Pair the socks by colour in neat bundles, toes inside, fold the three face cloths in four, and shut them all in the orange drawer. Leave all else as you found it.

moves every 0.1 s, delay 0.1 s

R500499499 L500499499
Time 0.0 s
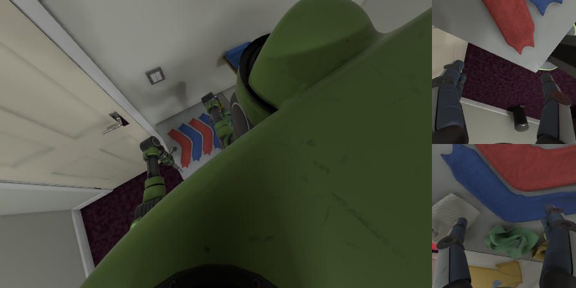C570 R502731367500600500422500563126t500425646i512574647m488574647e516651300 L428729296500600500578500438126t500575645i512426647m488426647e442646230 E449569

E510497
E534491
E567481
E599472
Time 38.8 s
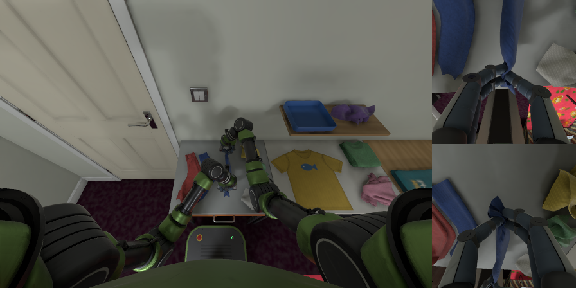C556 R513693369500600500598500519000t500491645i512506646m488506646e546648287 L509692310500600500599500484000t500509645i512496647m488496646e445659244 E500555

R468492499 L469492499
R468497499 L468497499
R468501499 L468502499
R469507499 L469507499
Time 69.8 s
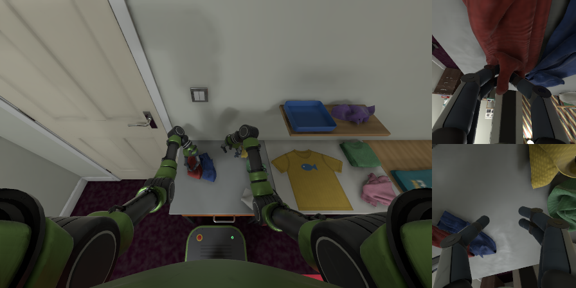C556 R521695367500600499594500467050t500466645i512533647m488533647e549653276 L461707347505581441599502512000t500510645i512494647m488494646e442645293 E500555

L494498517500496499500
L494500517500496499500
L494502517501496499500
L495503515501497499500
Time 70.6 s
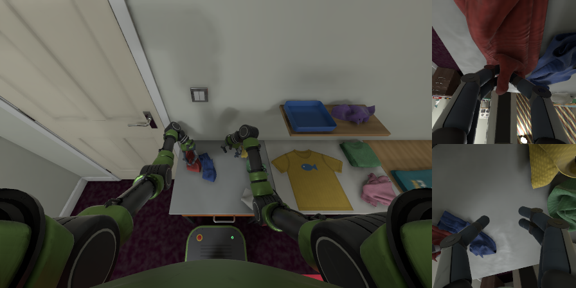C556 R521695367500600499594500467050t500466645i512533647m488533647e549653276 L458708357511581442598500519000t500510645i512495647m488494646e440637303 E500555

L500499500500500500500
L500499499
hold
hold
L500498497501501500500
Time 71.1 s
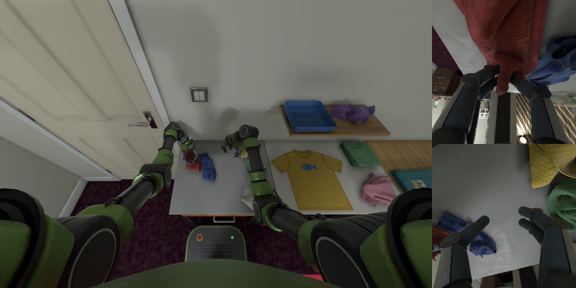C556 R521695367500600499594500467050t500466645i512533647m488533647e549653276 L458708357511581442598500519000t500510645i512495647m488494646e440637303 E500555

L500497495502502500500
L500495491504505501500
L500494489506507501500
L500493486507509502500
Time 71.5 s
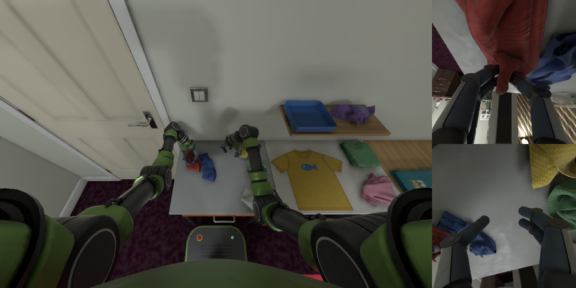C556 R521695367500600499594500467050t500466645i512533647m488533647e549653276 L458707356509583444599500516000t500510645i512495647m488494646e440640299 E500555

L500494483508510502500
L499495480509510501500
L498496478509509500500
L497498477509509499500
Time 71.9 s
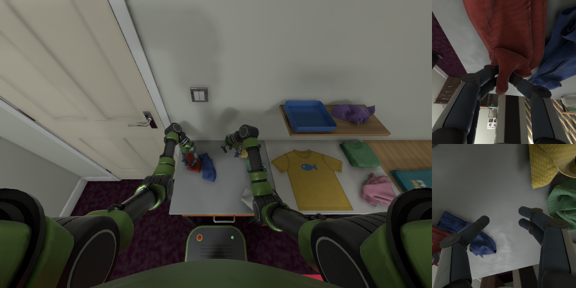C556 R521695367500600499594500467050t500466645i512533647m488533647e549653276 L457706351502588452600501505000t500510645i512494647m488494646e442647289 E500555

L497498475509508499500
L497500475509508499500
L497501475509508500500
L497503477508508500500
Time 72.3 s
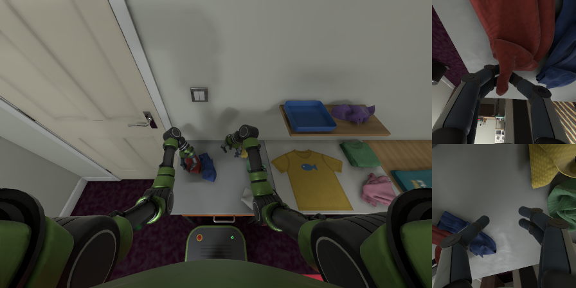C556 R521695367500600499594500467050t500466645i512533647m488533647e549653276 L456706343499592461600500496000t500509645i512494647m488494646e442652278 E500555

L498504479507507500500
L498505483
L499505487503503500500
hold
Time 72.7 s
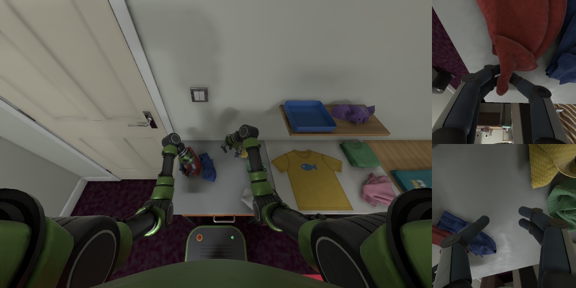C556 R521695367500600499594500467050t500466645i512533647m488533647e549653277 L455707337496595468599500489000t500509645i512494647m488494646e443655270 E500555

hold
hold
L500500498
hold
hold
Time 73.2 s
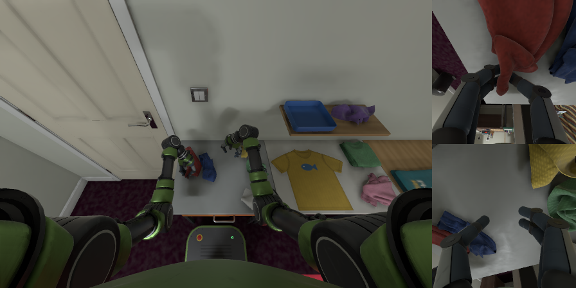C556 R521695367500600499594500467050t500466645i512533647m488533647e549653277 L455708336496595469599500488000t500509645i512494647m488494646e443656269 E500555

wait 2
L500499494501500499500
L499498488503500499500
L497497480507499499500
L496496474510498499500
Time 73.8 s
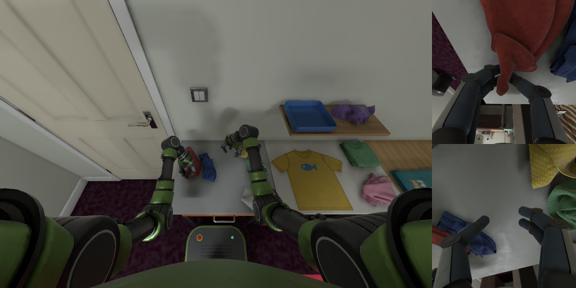C556 R521695367500600499594500467050t500466645i512533647m488533647e549653276 L455708334497596471599500488000t500509645i512494647m488494646e443657264 E500555

L495496468512498498500
L495496465513498498500
L495497464513498498500
L495498464511498499500
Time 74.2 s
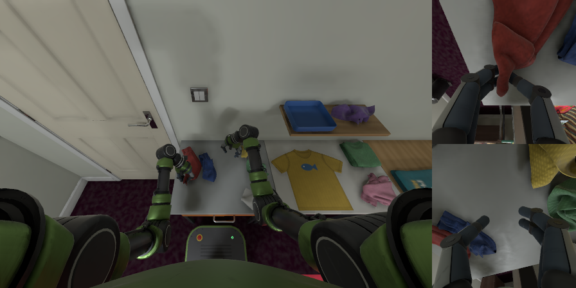C556 R521695367500600499594500467050t500466645i512533647m488533647e549653277 L454707325499599484600500490000t500509645i512494647m488494646e443659247 E500555

L495500464509499499500
L495502464507499499500
L495503466506499500500
L495504468506499500500
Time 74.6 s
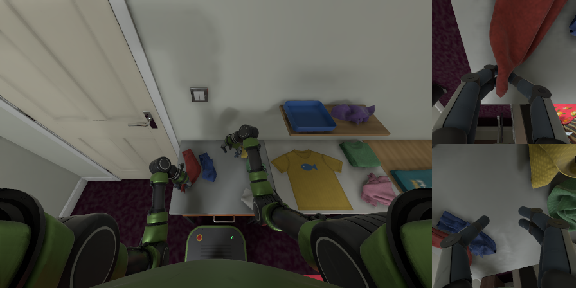C556 R521695367500600499594500467050t500466645i512533647m488533647e549653277 L452707315500600494600499492000t500509645i512494647m488494646e444659235 E500555

L496503473
L497503479503500500500
L498502486
L499501493501500500500
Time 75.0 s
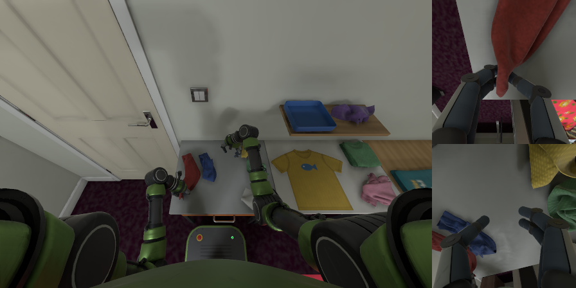C556 R521695367500600499594500467050t500466645i512533647m488533647e549653277 L451708306500600499600500492000t500509645i512494647m488494646e447657223 E500555

hold
hold
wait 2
L501496502500499500500
L502493504500498500500
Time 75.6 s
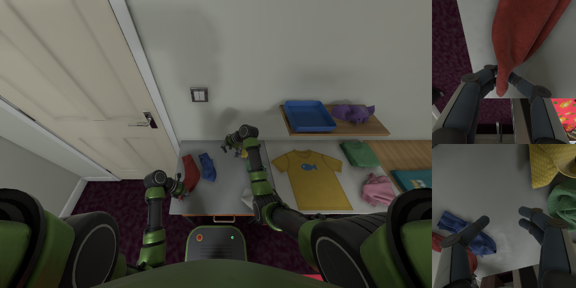C556 R521695367500600499594500467050t500466645i512533647m488533647e549653277 L451708305500600500600500492000t500509645i512494647m488494646e447657221 E500555

L504489508500496500500
L505487511500495500500
L506486514499494500500
L506485516498493500500
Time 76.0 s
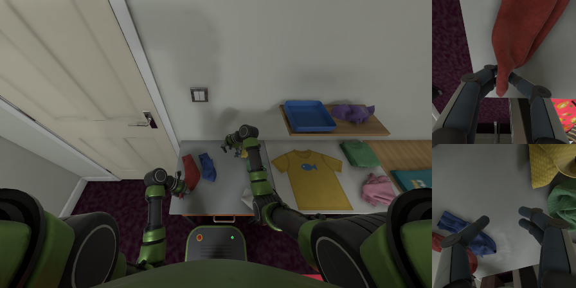C556 R521695367500600499594500467050t500466645i512533647m488533647e549653277 L451706307500600500600500496000t500509645i512494647m488494646e447657223 E500555

L507485519496492500500
L507486520493491500500
L508488522492491500500
L508490522491491500500
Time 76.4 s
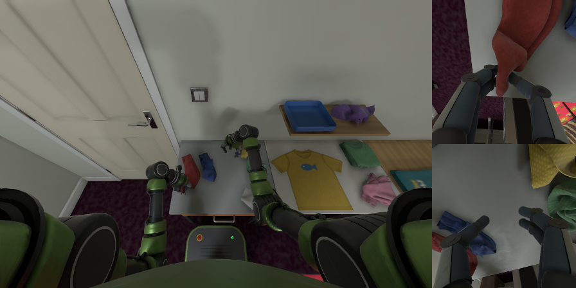C556 R521695367500600499594500467050t500466645i512533647m488533647e549653277 L453701313500600495600500505000t500509645i512494647m488494646e445659230 E500555

L507493523490493500500
L506497523488494500500
L506500524487496500500
L505503525486497499500
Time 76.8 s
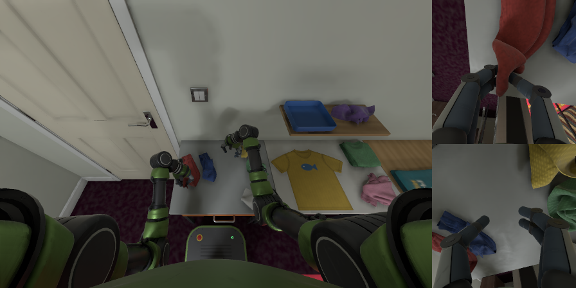C556 R521695367500600499594500467050t500466645i512533647m488533647e549653277 L456699321501598482599501514000t500509645i512495647m488494646e443659246 E500555

L505504525486498499500
L504506524486498499500
L504507523486499499500
L503509522486499498500
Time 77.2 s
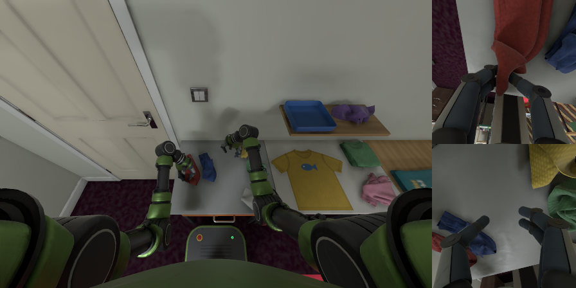C556 R521695367500600499594500467050t500466645i512533647m488533647e549653277 L457701329503594467599503516000t500509645i512495647m488494646e443658261 E500555

L502510521486500498500
L502511520487500498500
L501510518487500497500
L501510516488500497500
